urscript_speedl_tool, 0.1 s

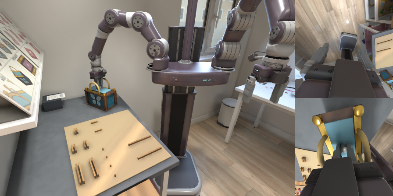R -334 434 1014, 1 100 0, 52 0 85, 21. L 417 253 502, 0 100 0, -100 0 -1, 94. Base. Camera 578, 1 45 89, 100 -1 0

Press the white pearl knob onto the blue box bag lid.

speedl(in_tool([-0.001, 0.010, 0.010, 0.00, 0.00, 0.00]), a=5) # right
rq_move(255) # right
speedl(in_tool([0.000, 0.000, 0.000, 0.00, 0.00, 0.00]), a=5) # left
rq_move(0) # left
set_base([0.000, 0.000, 0.00])
